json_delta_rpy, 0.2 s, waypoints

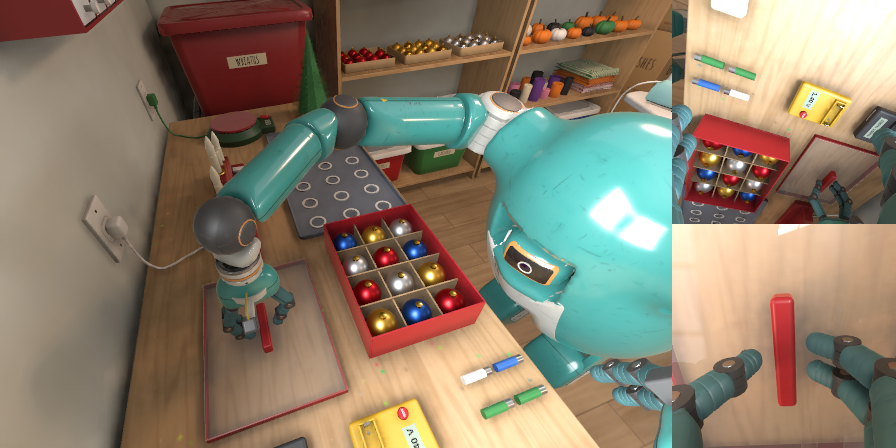R 624 -53 41, 0 0 -100, 100 1 0, 32, tips 0 -25 145, 12 24 147, -12 24 147. L 370 252 221, 9 -24 -97, 95 33 1, 126, tips 0 75 145, 12 -74 147, -12 -74 147. Base. Camera 570 253 534, -20 -70 -69, -95 30 -4

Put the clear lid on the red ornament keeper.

{"right": {"position": {"x": 0.0, "y": 0.3, "z": -8.8}, "thumb": {"thumb_x": 0.0, "thumb_y": 0.0, "thumb_z": -0.2}, "index": {"index_x": 0.0, "index_y": 0.5, "index_z": 0.2}, "middle": {"middle_x": 0.0, "middle_y": -0.4, "middle_z": 0.4}}, "left": {"position": {"x": 0.0, "y": -0.3, "z": 0.2}}, "base": {"forward": -0.3, "left": -0.3, "turn_left": 0.0}}
